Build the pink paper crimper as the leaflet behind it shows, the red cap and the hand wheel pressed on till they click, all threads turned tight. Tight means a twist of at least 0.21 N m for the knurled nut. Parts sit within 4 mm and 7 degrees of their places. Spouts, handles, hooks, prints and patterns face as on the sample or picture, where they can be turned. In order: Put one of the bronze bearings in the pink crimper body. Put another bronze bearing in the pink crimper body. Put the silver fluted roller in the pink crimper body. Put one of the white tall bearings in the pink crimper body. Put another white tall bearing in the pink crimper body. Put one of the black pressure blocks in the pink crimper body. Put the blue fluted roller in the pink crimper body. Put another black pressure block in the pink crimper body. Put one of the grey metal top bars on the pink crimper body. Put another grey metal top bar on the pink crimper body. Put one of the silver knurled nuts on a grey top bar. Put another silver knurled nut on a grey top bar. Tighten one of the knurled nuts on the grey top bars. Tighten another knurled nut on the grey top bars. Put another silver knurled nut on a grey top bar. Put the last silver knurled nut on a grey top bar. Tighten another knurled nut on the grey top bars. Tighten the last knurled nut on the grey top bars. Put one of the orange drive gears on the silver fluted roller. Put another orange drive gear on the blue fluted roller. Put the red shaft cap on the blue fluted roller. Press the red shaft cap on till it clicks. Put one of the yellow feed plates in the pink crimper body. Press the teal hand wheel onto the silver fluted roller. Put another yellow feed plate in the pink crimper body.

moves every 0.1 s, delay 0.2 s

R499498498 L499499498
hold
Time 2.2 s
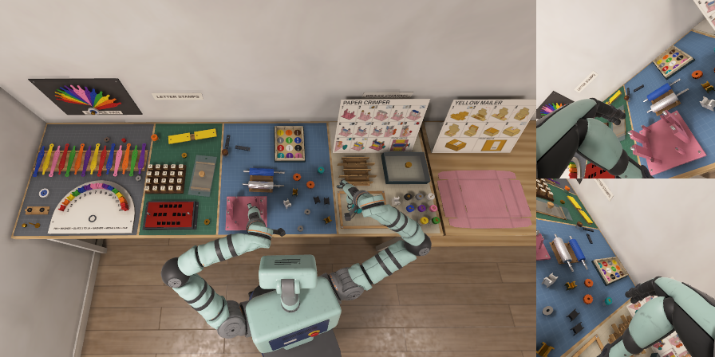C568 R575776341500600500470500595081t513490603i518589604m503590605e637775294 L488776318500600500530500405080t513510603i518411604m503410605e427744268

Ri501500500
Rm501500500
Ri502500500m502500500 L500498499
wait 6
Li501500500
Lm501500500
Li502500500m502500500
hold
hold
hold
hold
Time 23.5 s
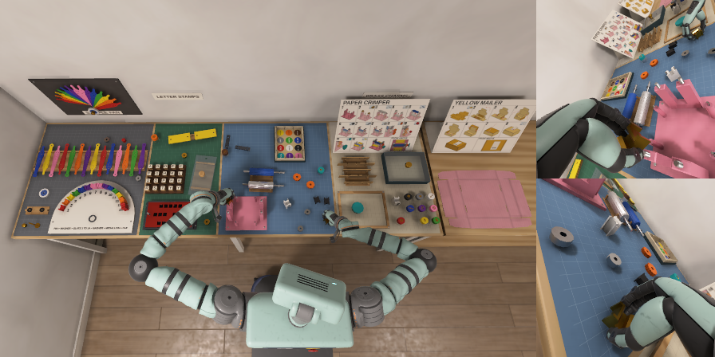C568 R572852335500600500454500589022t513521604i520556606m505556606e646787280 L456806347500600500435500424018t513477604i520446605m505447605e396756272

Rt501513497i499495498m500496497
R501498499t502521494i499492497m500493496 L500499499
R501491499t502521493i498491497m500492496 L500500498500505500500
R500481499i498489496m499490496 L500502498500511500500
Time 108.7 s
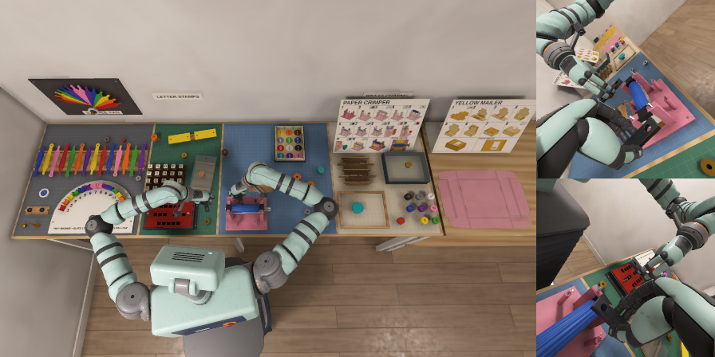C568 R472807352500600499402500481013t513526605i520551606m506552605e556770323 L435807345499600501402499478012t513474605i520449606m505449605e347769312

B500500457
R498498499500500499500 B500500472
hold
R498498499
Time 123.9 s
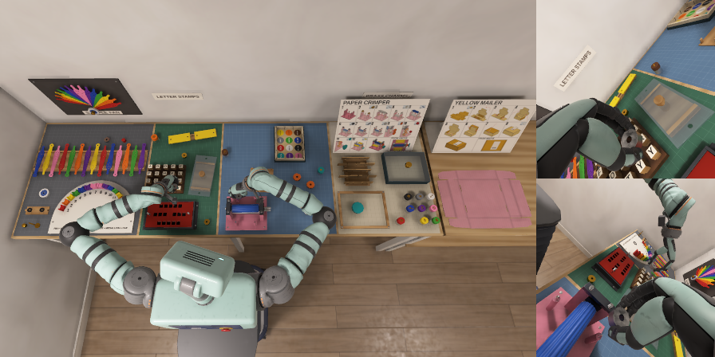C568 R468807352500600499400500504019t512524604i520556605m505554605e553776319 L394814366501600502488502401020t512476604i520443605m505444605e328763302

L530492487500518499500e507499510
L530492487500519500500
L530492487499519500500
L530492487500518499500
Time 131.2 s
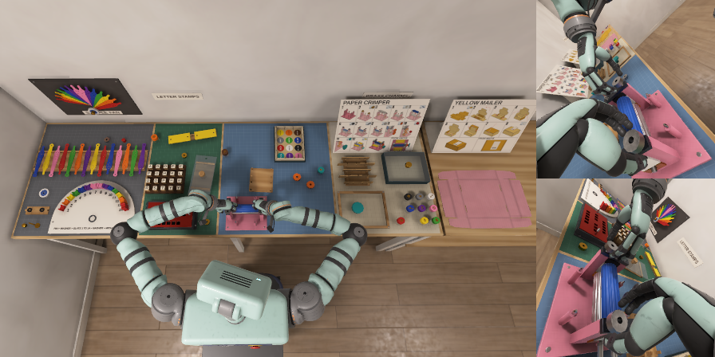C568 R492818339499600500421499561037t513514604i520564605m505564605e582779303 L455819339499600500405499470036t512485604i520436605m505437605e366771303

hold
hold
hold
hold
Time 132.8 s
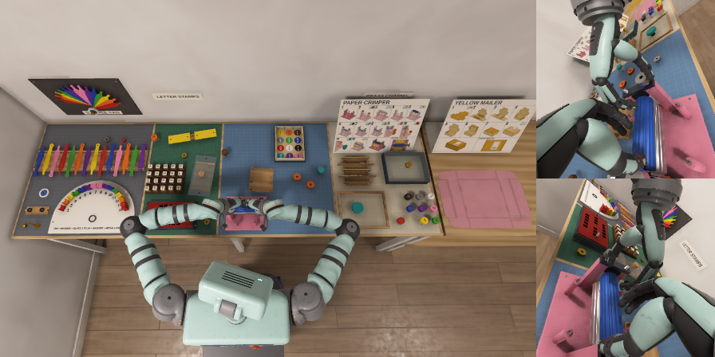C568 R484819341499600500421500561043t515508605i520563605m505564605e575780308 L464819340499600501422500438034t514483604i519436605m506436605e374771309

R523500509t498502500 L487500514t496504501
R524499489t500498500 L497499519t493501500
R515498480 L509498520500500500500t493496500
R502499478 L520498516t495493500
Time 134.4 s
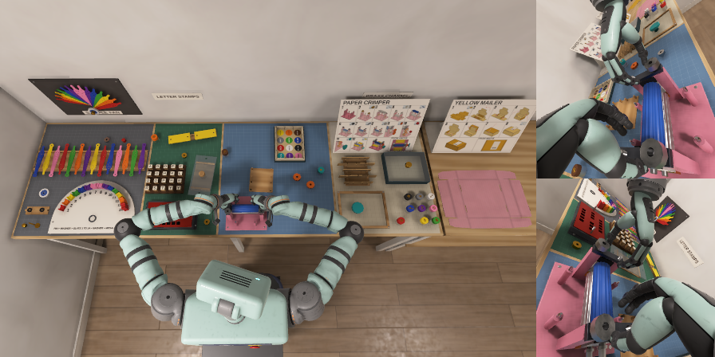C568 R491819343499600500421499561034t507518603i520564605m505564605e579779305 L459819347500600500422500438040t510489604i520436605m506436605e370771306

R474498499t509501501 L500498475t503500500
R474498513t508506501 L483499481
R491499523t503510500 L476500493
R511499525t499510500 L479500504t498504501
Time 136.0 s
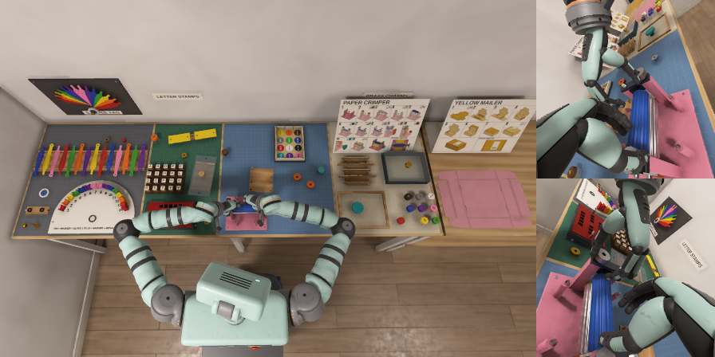C568 R483819346500600500421500561038t518514605i520564605m505564605e572781309 L458819339500600500422500438035t518484605i520436605m506436605e370771306

R518499477 L509499520t494496499
R510499472t500493500 L520498516t496494499
R504499479t503492500 L524497498t499495500
Rt504496500 L520497480t501498500
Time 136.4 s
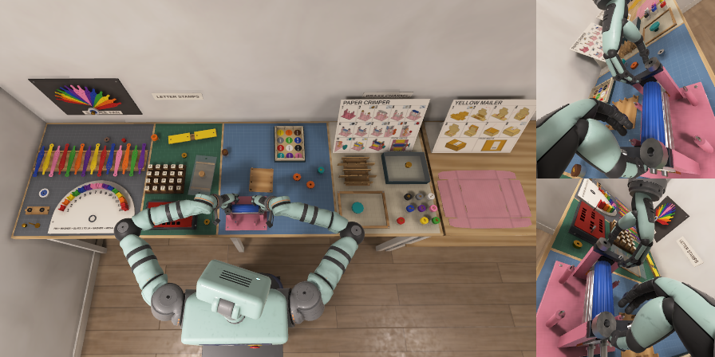C568 R492819342499600500421499561034t509518604i520564605m505564605e580780304 L459820347500600500422500438039t510488604i520436605m506436605e370771306

Rt501499500 L501499475t502499500
Rt500501500 L484499480
L477500492t501503501
L478500503t498507501
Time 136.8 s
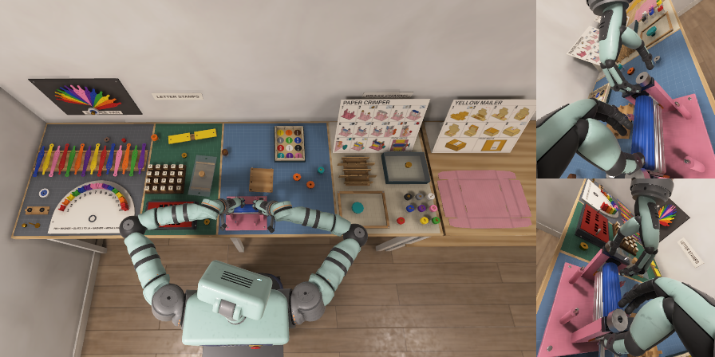C568 R493819339499600500421499561039t513513604i520564605m505564605e582780303 L464819340500600501422500438032t513481604i520436605m506436605e374771309

L484499513t495507501
L493500520t491504500
L507500522t491498500
L519499518t494494499
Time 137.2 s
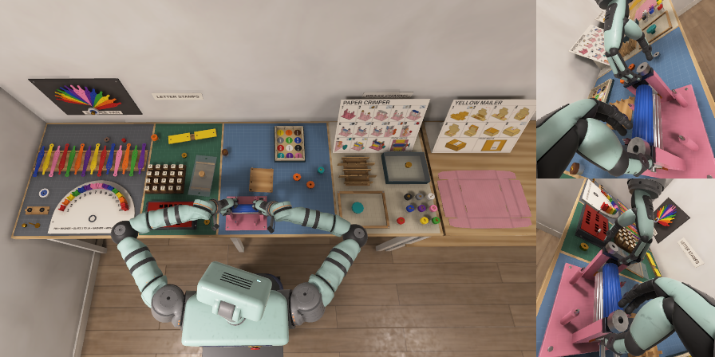C568 R492819338499600500421499561038t513514604i520564605m505564605e582780303 L456819342500600500422500438043t517492605i520436605m506436605e368770305

L524498500t498493499
L521498480t501495500
L502498474t503498500
L483498478t504500500
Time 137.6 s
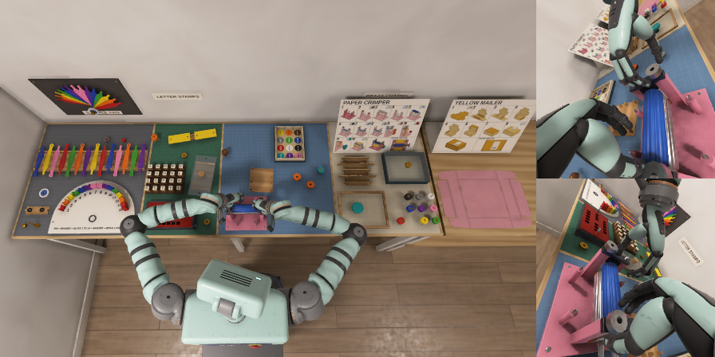C568 R492819339499600500421500561038t513514604i520564605m505564605e581780303 L464820346499600500422499438037t509486604i520436605m506436605e375771309

L473499488
L471500497t499506501
L480499501t497506501
Lt497503500
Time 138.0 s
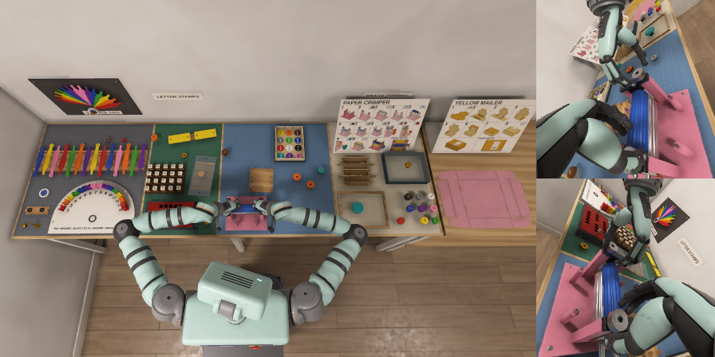C568 R493819339499600500421499561038t513514604i520564605m505564605e582780303 L458819338500600501422500438034t516482604i520436605m506436605e369770306

Lt499501500
Lt500499500
Lt500499500
L500499498
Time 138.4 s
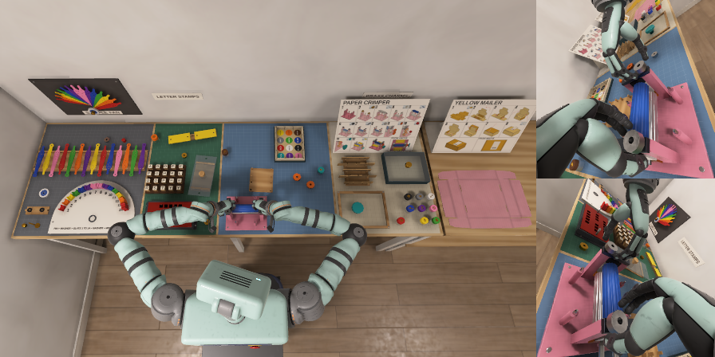C568 R492819339499600500421500561038t513514604i520564605m505564605e581780303 L454819339500600500422500438038t513486604i520436605m506436605e366770303

L501499500
L505499504
L506499509
L502499514
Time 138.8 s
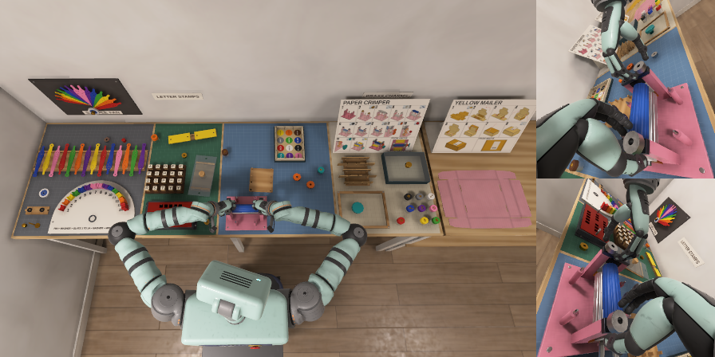C568 R492819339499600500421499561038t513514604i520564605m505564605e582780303 L455819339500600500422500438037t513486604i520436605m506436605e366770303

R498499501 L505498518
R495499504 L515499520t499494500
R490499502 L522499509t500492500e520500514
R485499496 L524499489t502492500
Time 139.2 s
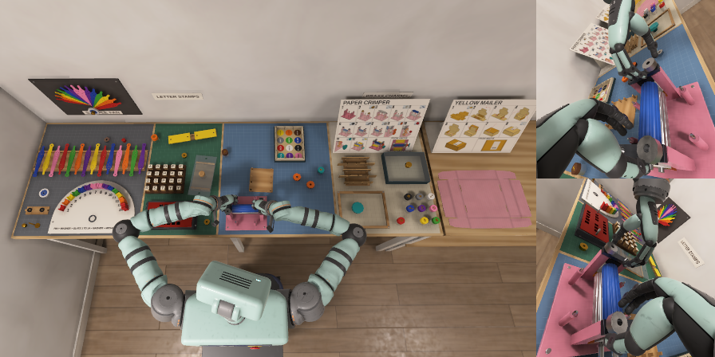C568 R492819339499600500421499561038t513514604i520564605m505564605e581780303 L457819345499600500422500438042t512491604i520436605m506436605e369771306

R480498497t501505500 L513498476t501497500
R475498507t502508500 L492498476t501501500
R482498519t501511500 L478499486
R502499527t498511500 L477500498
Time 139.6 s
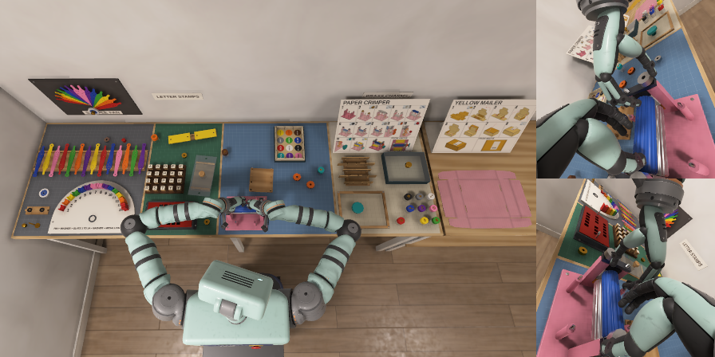C568 R485819340499600500421500561045t514507604i520564605m505564605e576780307 L465819341499600501422500438034t512483604i520436605m506436605e375770310

R518499519 L483500509t497504500
R525499498t499500500 L491499517t493503500
R520499483t499497500 L502498520t492498499
R508499478t500495500 L515498520t493494499
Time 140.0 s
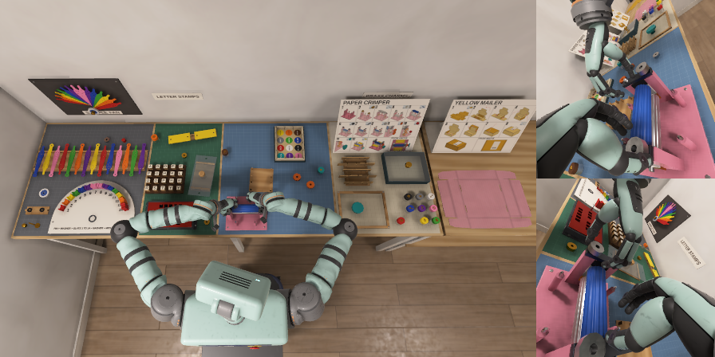C568 R487819348499600500421500561033t513518605i520564605m505564605e574781308 L456820341500600500422500438041t518490605i520436605m506436605e368769305

R496499479t503493500 L522498508t497493499
R485499482t508494501 L523498488t500496500
R476498491t510499501 L511498476t502499500
R469498506t509505500 L490498476t503500500
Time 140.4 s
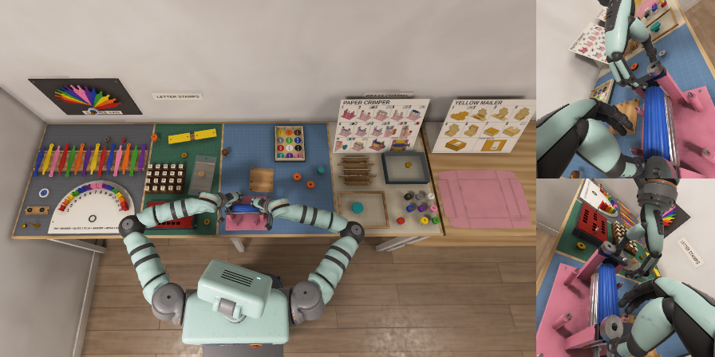C568 R490819341499600500421499561041t506511604i520564605m505564605e579780305 L463820347499600500422499438037t510486604i520436605m506436605e374770309

R479499521t505508500 L478499486
R502499531t500505500 L478500497t499505501
R521499521t498502500 L482500509t496506501
R528499496t497501500 L489499518t492505501
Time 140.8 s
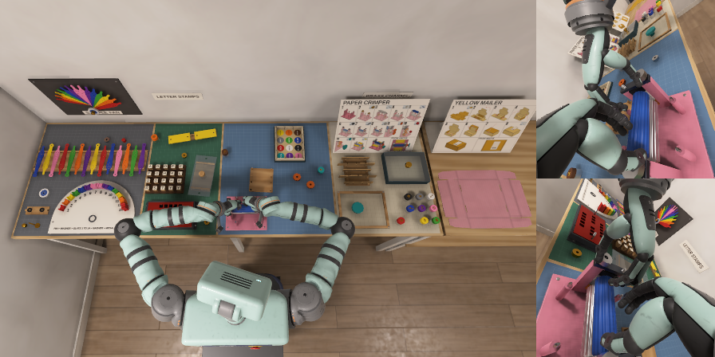C568 R481819345499600500421500561038t516513604i520563605m505564605e571781310 L460819339500600500422500438032t517481603i520436605m506436605e371770307

R522499480 L502499522t492500500
R508499476 L517498524t494496500
R495499478t502496500 L525498510t499496500
R484499482 L527498485t502497500
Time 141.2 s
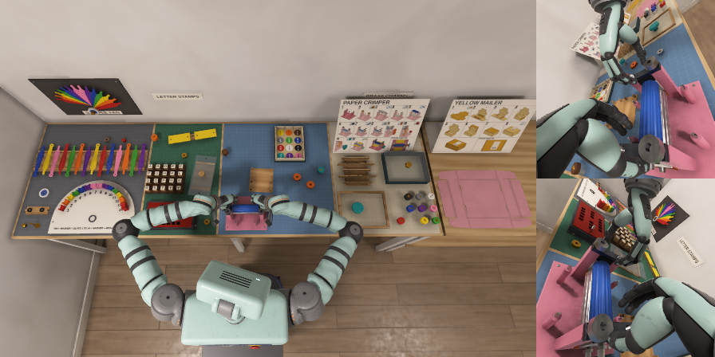C568 R491819344499600501421499561034t510517604i520564605m505564605e578780305 L458820347500600500422500438040t511489605i520436605m506436605e369770306

R475498492t507501500 L513498471
R469497507t507505501 L489499472
R479498521t504508500 L474499484
R502499533t500506500 L476499496
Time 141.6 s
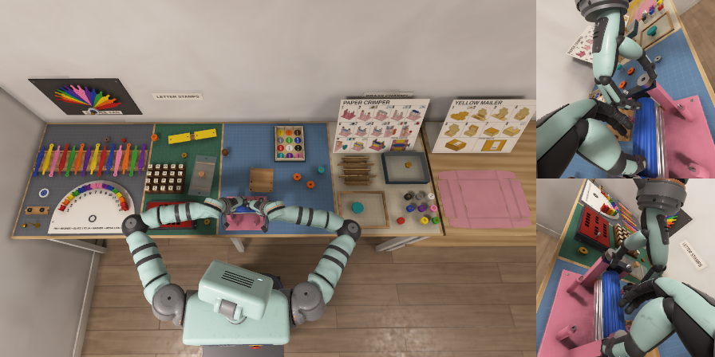C568 R484819339499600500421499561044t514508604i520563605m505564605e576780307 L466820341499600501422500438037t512486605i519436605m506436605e376770310

R521499522t498502500 L481500510t497504500
R529499496e520501486 L489499519
R522499480 L502498523t494499499
R508499476 L517498523t496496499
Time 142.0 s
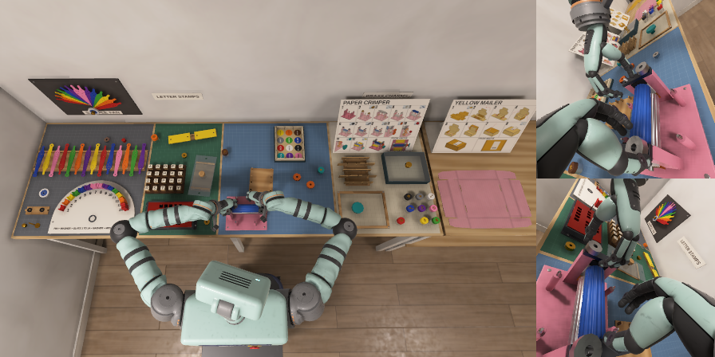C568 R487819348499600500421500561037t514515604i520564605m505564605e573781308 L456820342500600500422500438041t516490605i520436605m506436605e368769305

R495499478t502496500 L525499509t499497500
R484499482t505497500 L527499485t501498500
R474498492t508501500 L513498472
R469497508t506505500 L489498472t502500500
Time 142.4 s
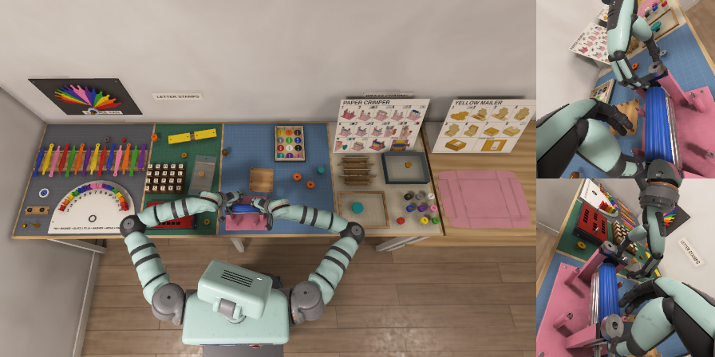C568 R490820340499600500421499561041t508511604i520564605m505564605e579781304 L464820348499600500422499438037t511486604i520436605m506436605e375770309

R480498521t503507500 L475499484
R503499532t499504500 L476499496
R521499521t498501500 L481499510
R529499497 L490499518t495501500
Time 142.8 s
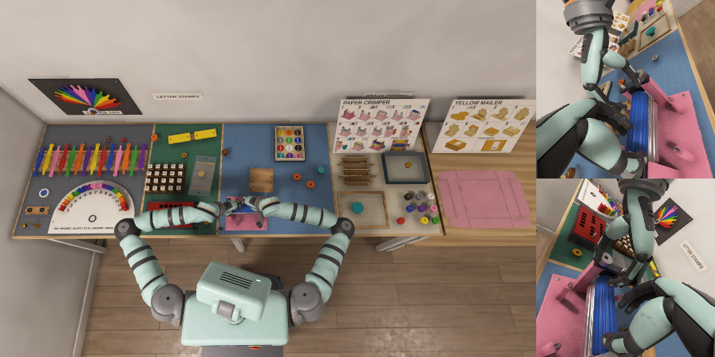C568 R481819345499600500421500561037t515514604i520563605m505564605e571782310 L460820339500600500422500437035t516484604i519436605m506436605e371770307

R524499479 L502499522t494498500
R514499472 L517498524t496495500
R505499476 L526498510
R501498488 L527498485t501498500
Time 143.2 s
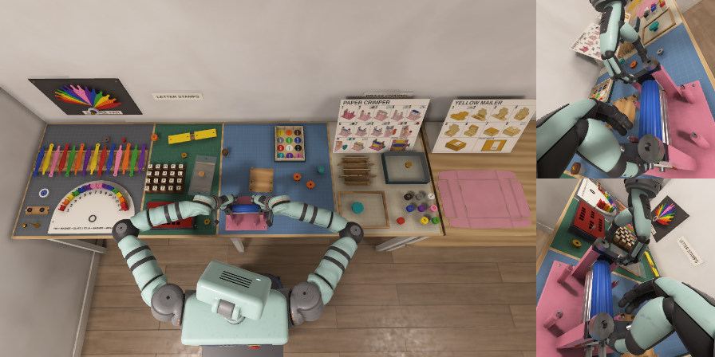C568 R491819345499600501421499561036t511516604i520564605m505564605e579781305 L456820346500600500422500438040t512489604i520436605m506436605e369770306

L513498472t502500500
L490499473
L474499482
L469498493
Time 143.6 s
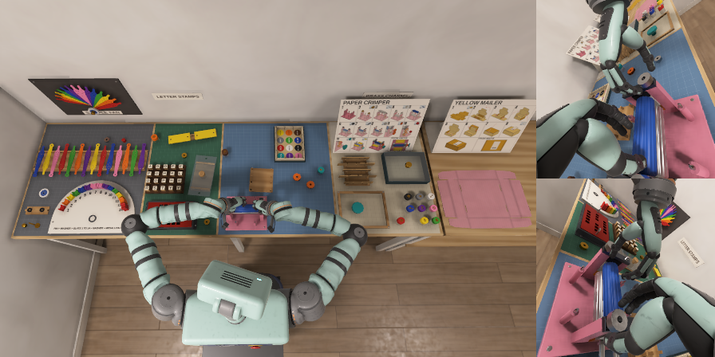C568 R493819339499600500421499561037t513515604i520564605m505564605e582780302 L465820341499600501422500438036t512485604i520436605m506436605e376770310

R499499499 L475499500
Lt498501500
L498499500
hold
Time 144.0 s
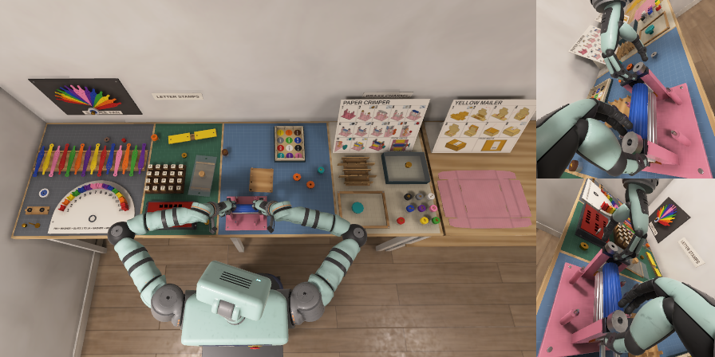C568 R492819339499600500421499561037t513515604i520564605m505564605e582780302 L454820339500600501422500438036t513485604i520436605m506436605e366769303

hold
hold
R499500498500492500500 L499500499500492500500
R499501498500482500500 L499501500500482500500
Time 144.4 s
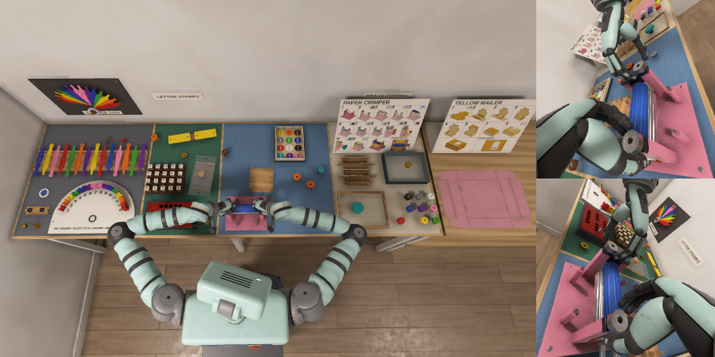C568 R492820339499600500421499561037t513515604i520564605m505564605e581780303 L455820339500600500422500438037t513486604i520436605m506436605e366769303

R500501498500467499500e497507501 L500500500500469500500
R501500499500454499500 L500499499500457500500
R501498500500448500500 L501498499501451500500
R500498500500447501500 L501498499501453501500
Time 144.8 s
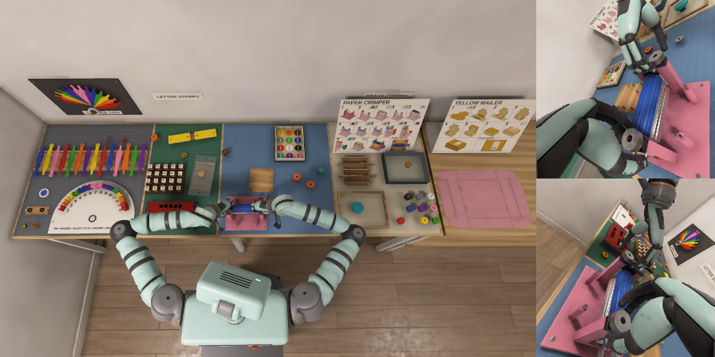C568 R492820338501600500404501527037t513515604i520564605m505564605e581782302 L454821339500600499449499414037t513486604i520436605m506436605e368769304

R500498499500446501500 L500498499501471501500
R500498498500446500500t500502500i500498500m500498500 L500498498501487500500t500497500i500502500m500503500
R499498498501447500500t500508500i500492500m500493500 L499498498500477500500t500492500i500507500m500508500e522485510
R499498499501451500500t500512500i500488500m500489500 L498498498500463500500t500488500i500511500m500511500
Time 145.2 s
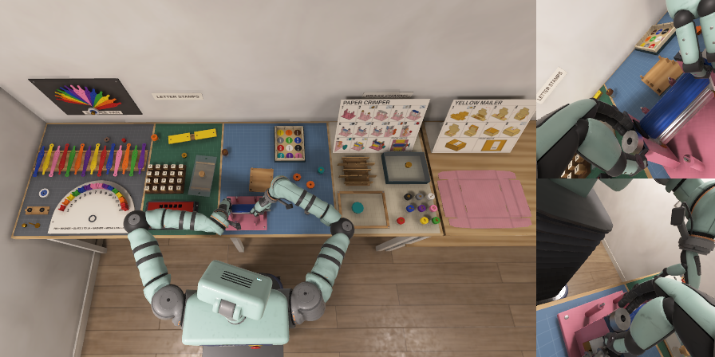C568 R493821339499600500414499448037t513515604i520564605m505564605e571784309 L455821339500600500501500400037t513486604i520436605m506436605e380765312

R500498499501470499500t500503500i500497500m500497500 L500498498500474501500t500496499i500501500m500501499
R501499499501490499500t500509498i499497499m500497499 L502498499500491501500t502486496i499504499m499505498
Rt502522492i498491497m500492497 Lt504473489i498511496m499510495
R500498499500503499500t504534484i498484494m499484493 L500498499500504500500t506465483i498516494m499515493
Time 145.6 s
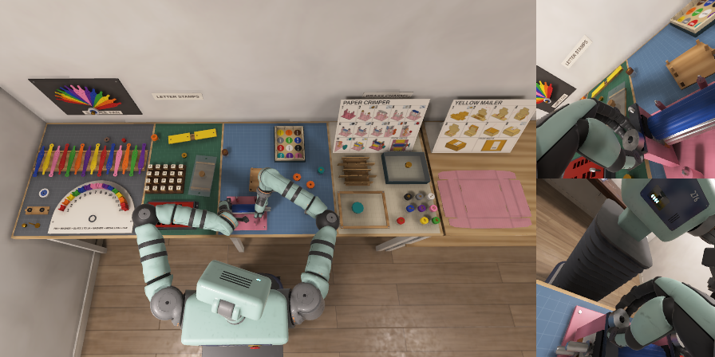C568 R492820339499600500456500410023t513521605i520557605m505557605e557780316 L454821339500600500537500407023t511479604i520442605m506444605e391757316

R499498498500518499500t504533484i498484494m499484493 L500498500500518500500
R499498498500533500500t504534483i497482493m499482492 L500498500500532500500t507465483i498518494m499516493
R499498498500539500500i497483494m500481492 L500498500500539500500m500515494
R499498499500540500500t507535482 L501498500500541500500
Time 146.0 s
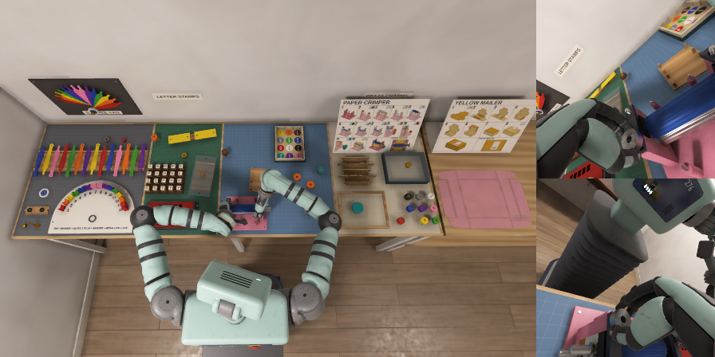C568 R493820339500600500441500419018t512525604i520554604m505556604e559781315 L454821338500600500520500402017t511475603i519444604m505447603e388759315

R499498501500541501500 L501498500500541500500i499519493m500513494
R499498501500541501500 L502499499500541499500
R499498501500541501500t512535482i496487495 L503499499500541499500t499466482i499521492m500511494
R500498501500540501500t510534483m497482492e518498488 L503498499500541499500
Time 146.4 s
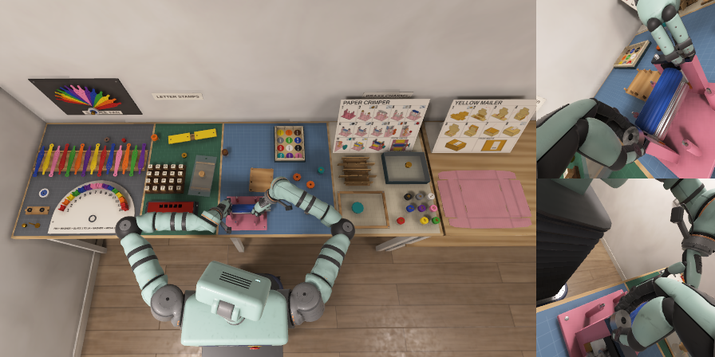C568 R493820338501600500406501467017t508524604i521552604m508557605e572783309 L453821339499600500462499408016t518475604i519442605m504450603e373768308

R500498501500535501500t510533484i497487495 L503498498500536499500t497467482i497521492
R500498501501531501500t511532485m497483492 L503498497500531499500
R501498502501529501500i497488495 L503498497500529499500
R501498501500528501500t512531486m499484493 L502498497500529499500
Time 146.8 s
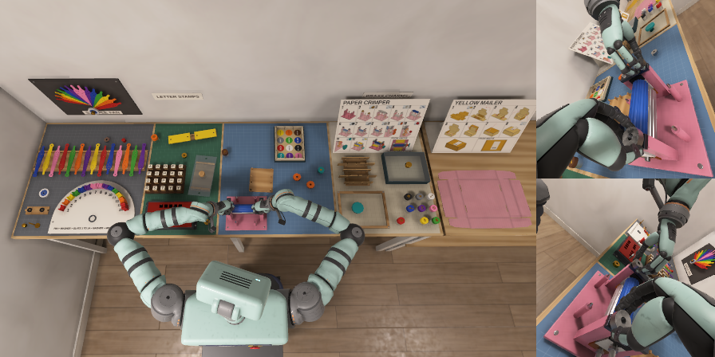C568 R492820338500600500402500521018t508524604i521552605m506557605e580782303 L454821339499600500419499441016t515474604i520442605m505448604e366770303

R501498501500529500500 L502498496500529500500t499468483
R501498501501529500500t515530486m501486494 L503498496500529500500
R500498498501528500500i497485495 L503498495500530499500t496468484i499523492m500511495
R500498497500526500500m499488495 L502498494500528499500
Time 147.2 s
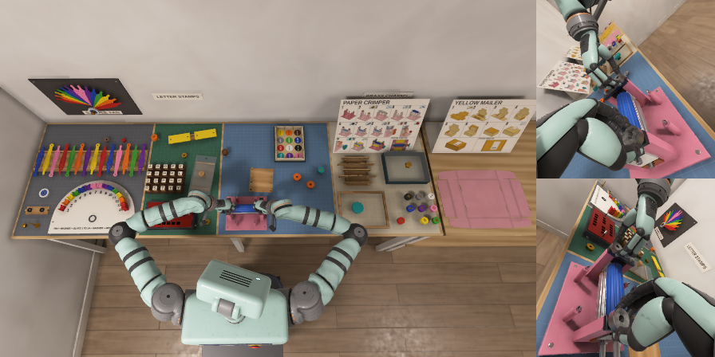C568 R493820339500600500420500560017t507525604i520554605m505554604e582779302 L454821340499600500402499479016t517474603i518441605m505449603e366771303

R499497496500517501500t515530486i497483494 L502497493501518499500t492467483m500509496
Rt514528487m499495498
Rt515526488 L499497492500503500500t508467482i497523492m499511494
Rt514524489m500498499 Lt513482492i497518494m499509496
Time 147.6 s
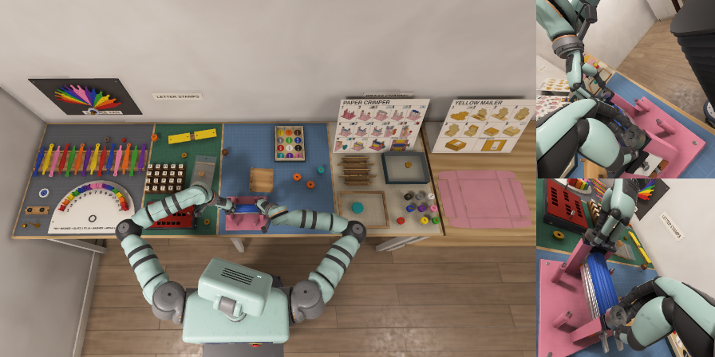C568 R494821340499600500441500581012t509527603i520555605m504548602e580778304 L455821341500600500400500509003t504465600i521444605m505454602e369774305

Rt514522491i497483494 Lt511493499i497513496m500509497
R496497497t514519491i497484494m501499499 L496498497500500500500t511498501i497509497m501507498
Ri497482493
Lt511496500i497511497m499510497
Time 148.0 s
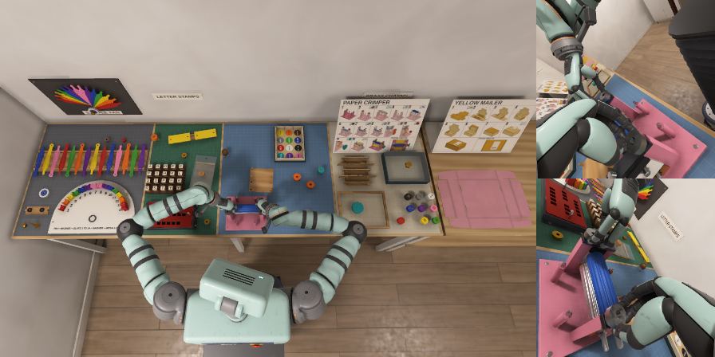C568 R494821340499600500441499581012t510528603i520557606m504549603e580778304 L456821340499600499401500510000t503456597i521448605m505451604e370774306

hold
Rt512517493i497485495 Lm499509496
R494497495t505507498i499494498m500499500 L494500496t510501501i499507497m500505497
R493497494t500499500i500501500m500501500 L493500495t509515505i500498499m500495499
R493497494500499499500m500501500 L493500494t507526506i500489500m500486500
Rt502499500i500502500m500502500 L493500494501500499500t507530507i500488500m500485501
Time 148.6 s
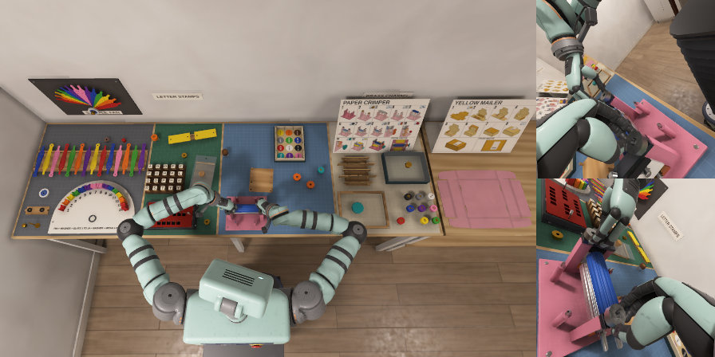C568 R494821340499600500441499581013t510527603i520557605m505549603e580778304 L456820340499600499400499510000t503456598i520448605m505451605e370774306

Rt503499500i500502500m500502500 Lt511535507
R496498496500499500500t503496500i500504500m500504500 Lt515539507i500496500m500496500
R495498497500493500500t504490501i500507500m500511501 L492501496500499500500t518542506
R495498497500485500500t504489501m501512501 Lt523541504
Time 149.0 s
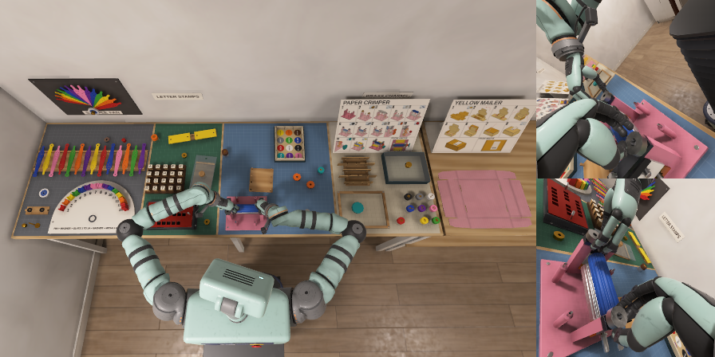C568 R493820339500600500441500581019t508524603i520559605m505553603e579778305 L456820339500600500400500510011t501461597i520437605m505437605e370774306

R497499499500473500500t502493501i500502500m501511501 L497503499500499500500t514518500
R501500500500462500500t501498500i500499500m500503501 L502499501500499500500t500493500
R503499500500471501500m500499501 Lt494485501
Rt500501500 Lt494487501
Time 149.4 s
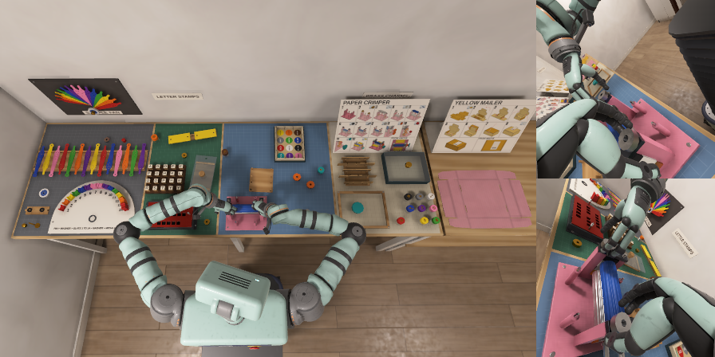C568 R491820338500600500428500569037t512515604i520565605m505564604e581778303 L453821338500600500400500509052t520501604i520435605m505436605e369774305

L499498498501499500500t495492500
L498498498501498500500
L499498499500493500500
L501499501500486500500
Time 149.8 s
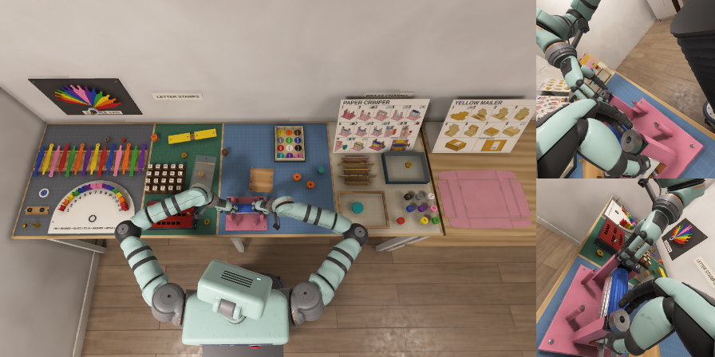C568 R492820339499600500409499542037t513515604i520564605m505564605e582779302 L454821339500600500400500507039t514487605i520435605m505436605e369774305

L501499501500474500500
R500499499500498500500t500501500i500498500m500498500 L500499499500462500500i500502500m500501500
R500498498500484499500t500507500i500492500m500493500 L499498498500457500500t500494500i500507500m500507500
R501498498501467499500t500511500i500488500m500488500 L500498498500457500500t500489500i500512500m500512500
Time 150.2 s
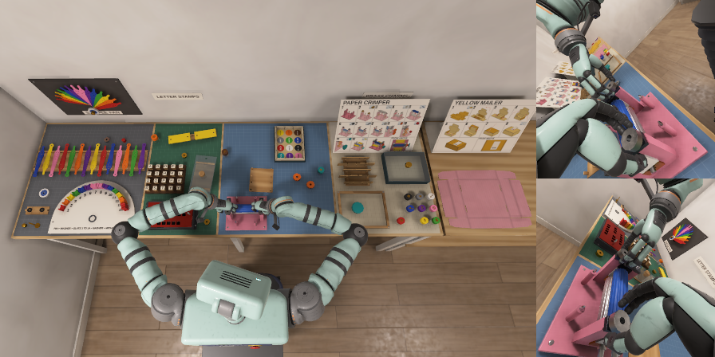C568 R492820339499600500409499542037t513515604i520564605m505564605e582779302 L454821339499600500401499484037t513486604i520435605m505436605e367772304

R500499500501472500500t500505500i500499500m500496500 L501498499501470499500t500489500
R500499500500489501500t501512497i499495498m500494497 Lt501495499i500502499m500501499
Rt502525491i498489496m499489495 Lt502483494i499507497m499505496
Rt504535482i498482493m499483491 L499499499t504470487i498513495m499511494
